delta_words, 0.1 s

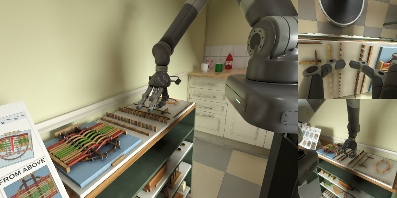R 38 288 747, -10 98 -15, -55 -18 -81, 9, tips 0 -17 158, 30 125 157, 0 15 160, -30 125 157. Base. Camera 390, -1 31 95, 100 4 0

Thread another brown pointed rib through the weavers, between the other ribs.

R right 26 away 47 ccw 1 open 1t500500500i500500500m500500500r500500500 B500500500
